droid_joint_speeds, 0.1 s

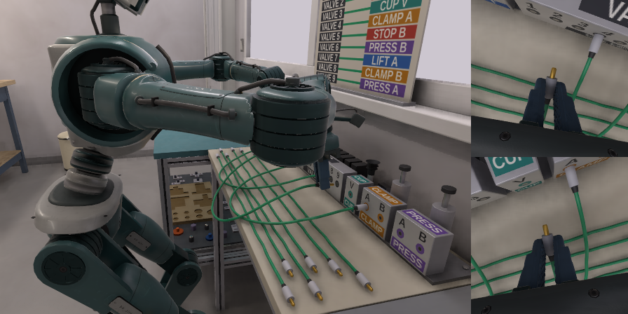R joints 88 47 -89 110 -103 87 -112, 469 -195 895, 19 -4 -98, -9 -100 2, 12. L joints 91 27 -93 103 79 -87 82, 466 74 895, 20 4 -98, 10 -100 -2, 12. Torso joints 333. Base. Camera 140 -765 1184, 20 92 -34, 98 -22 0

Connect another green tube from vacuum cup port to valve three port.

[-0.15, -0.16, -0.04, -0.38, -0.12, -0.29, -0.41, 1.00, -0.16, -0.17, -0.04, -0.42, -0.16, 0.25, -0.45, 1.00, 0.000, 0.000, 0.000, 0.00]
